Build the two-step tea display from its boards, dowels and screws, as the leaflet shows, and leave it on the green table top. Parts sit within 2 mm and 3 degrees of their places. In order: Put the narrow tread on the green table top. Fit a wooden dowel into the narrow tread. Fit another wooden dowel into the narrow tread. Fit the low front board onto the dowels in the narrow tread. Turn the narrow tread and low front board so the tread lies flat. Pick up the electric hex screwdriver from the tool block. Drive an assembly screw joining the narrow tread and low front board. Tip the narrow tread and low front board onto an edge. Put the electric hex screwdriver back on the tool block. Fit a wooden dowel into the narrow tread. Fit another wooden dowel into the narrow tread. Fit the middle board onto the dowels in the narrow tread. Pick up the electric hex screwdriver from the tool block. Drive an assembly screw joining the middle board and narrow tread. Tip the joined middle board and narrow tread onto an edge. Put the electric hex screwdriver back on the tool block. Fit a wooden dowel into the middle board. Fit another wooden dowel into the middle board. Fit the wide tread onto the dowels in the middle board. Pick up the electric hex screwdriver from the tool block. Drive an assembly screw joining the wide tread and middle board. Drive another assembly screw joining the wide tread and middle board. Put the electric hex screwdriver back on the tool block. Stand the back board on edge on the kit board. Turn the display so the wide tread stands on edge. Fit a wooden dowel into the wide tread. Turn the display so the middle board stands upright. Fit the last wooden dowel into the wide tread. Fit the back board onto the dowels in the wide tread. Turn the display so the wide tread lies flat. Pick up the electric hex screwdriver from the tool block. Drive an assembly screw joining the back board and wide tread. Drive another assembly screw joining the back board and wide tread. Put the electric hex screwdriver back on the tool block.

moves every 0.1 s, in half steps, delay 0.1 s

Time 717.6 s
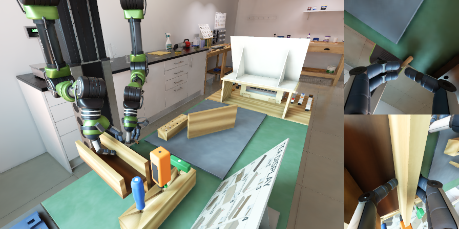C527 R446604384543590510558464573012t500485645i512514647m488514647e372564451 L451633435501599511482511402010t500514630i512488630m488487631e449565531

L500508502
L500506502
L500506502
hold
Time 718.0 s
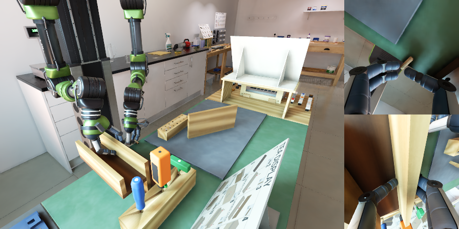C527 R446604384543590509558464573012t500485645i512514647m488514647e372564451 L451634435501599511481511402009t500514629i512488630m488487631e449565531

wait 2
L500500502502500498500
L502500502505500497500
L502502500507500495500
L502502500507500495500
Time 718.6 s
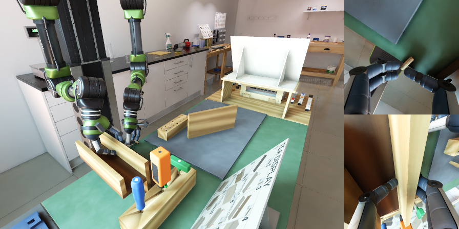C527 R446604384543590509558464573012t500485645i512514647m488514647e372564451 L451634435502599512481512402009t500513629i512488630m488487631e449565531

hold
Lt500502501
hold
Lt500498501i500504500m500505499
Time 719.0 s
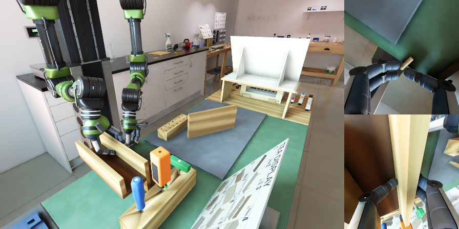C527 R446604384543590509558464573012t500485645i512514647m488514647e372564451 L451634435504599515482515403008t500513629i512488630m488487631e449565529

Lt500496501m500505500
Li500505500m500505500
Lt500496500i500505500m500505500
Lt500500499i500501500m500501500
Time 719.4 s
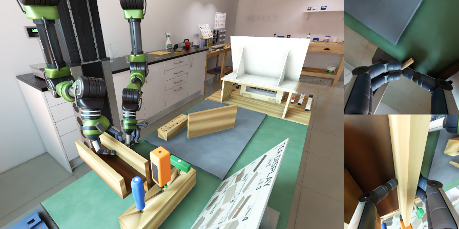C527 R446604384543590510558464573012t500485645i512514647m488514647e372564451 L451634434504599515482515403001t500509629i512491631m488492631e449565529

Lt500498499i500502499m500501499
Lt500499499i500502498
hold
Li500503498
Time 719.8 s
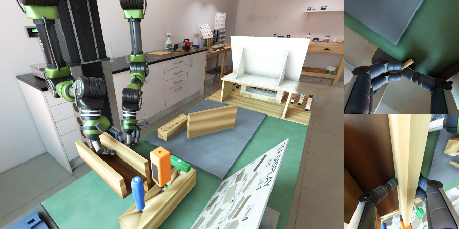C527 R446604384543590510558464573012t500485645i512514647m488514647e372564451 L451634435504599515482515403000t500508629i512491631m488493630e449565529

hold
hold
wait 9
L500494500
L502488500
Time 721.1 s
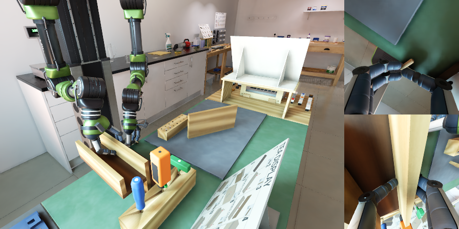C527 R446604384543590510558464573012t500485645i512514647m488514647e372564451 L451634435504599515482515403000t500508629i512491631m488493630e449565529

L505486497
L509486493
L514490490
L518492487
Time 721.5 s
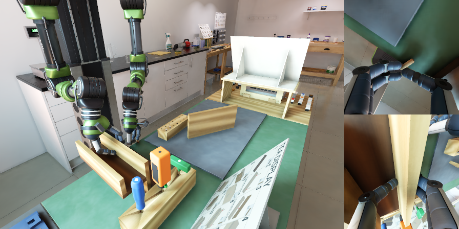C527 R446604384543590510558464573012t500485645i512514647m488514647e372564451 L453632434504599515482515403000t500509629i512491631m488493630e449565528

L523494485
L523496483
L525498484
L523498485
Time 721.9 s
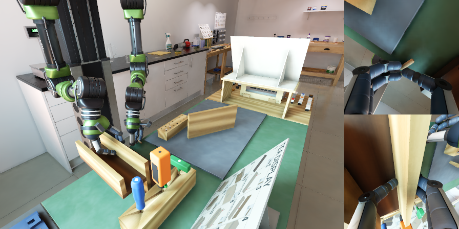C527 R446604384543590510558464573012t500485645i512514647m488514647e372564451 L457631431504599515482516403000t500509629i512491631m488493630e449565525

L516498490
hold
L500498500500500498500
hold
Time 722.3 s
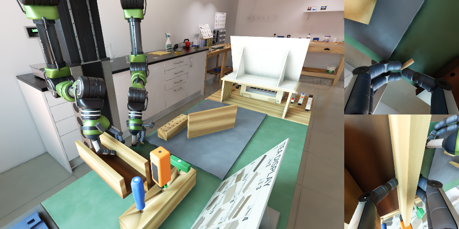C527 R446604384543590510558464573012t500485645i512514647m488514647e372564451 L459631429504599515482516403000t500509629i512491631m488493630e450565523

hold
L508480503
L514462502
L520450501
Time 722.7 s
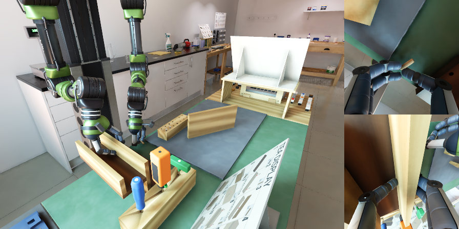C527 R446604384543590510558464573012t500485645i512514647m488514647e372564451 L460629429505599515482516403000t500509629i512491631m488493630e450565522

L522448503
L522448503
L522448503
L520448501
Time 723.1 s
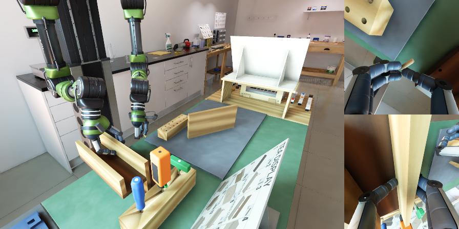C527 R446604384543590510558464573012t500485645i512514647m488514647e372564451 L464620429505599515482516403000t500509629i512491631m488493630e450565523

L522450501500502498500
L528464500499514492500
L537478498496526483500
L541488496497534477500
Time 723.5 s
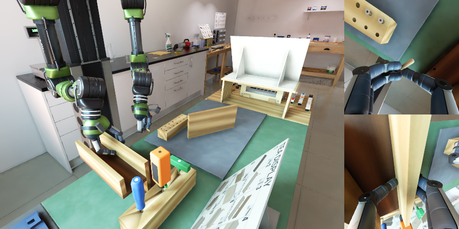C527 R446604384543590510558464573012t500485645i512514647m488514647e372564451 L470612428510599514475516404000t500509629i512491631m488493630e451565521

L541492494496536475500
L539492494498536473500
L539490494496536473500
L538488492498536473500
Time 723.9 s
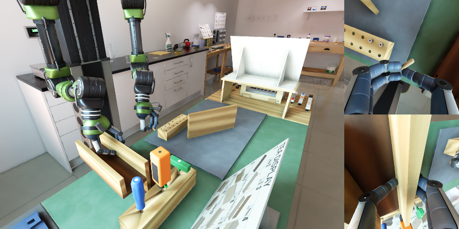C527 R446604384543590510558464573012t500485645i512514647m488514647e372564451 L477611427526596509459519411000t500509629i512491631m488493630e451565521

L536486489498536475500
L534484487498536475500
L532484487496536475500
L530484486498536473500
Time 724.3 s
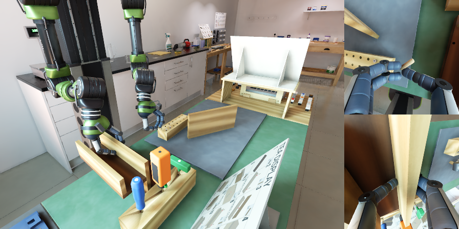C527 R446604384543590510558464573012t500485645i512514647m488514647e372564451 L484608424542591499443525421000t500509629i512491631m488493630e451565522

L530482486498536473500
L529482484498538473500
L527482484498538473500
L523480483500536474500
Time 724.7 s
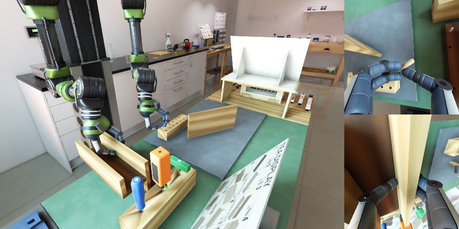C527 R446604384543590510558464573012t500485645i512514647m488514647e372564451 L490605420556582485430536438000t500509629i512491631m488493630e450565523

L521480483500536476500
L519480483500536476500
L517480480500536476500
L515478480500536474500
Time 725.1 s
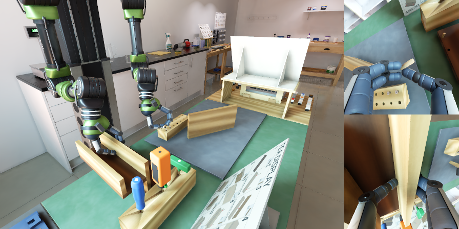C527 R446604384543590510558464573012t500485645i512514647m488514647e372564451 L494601417562574473425546452000t500509629i512491631m488493630e451565523

L513478480500536474500
L509478481500536474500
L507478481500536474500
L505478483500536474500
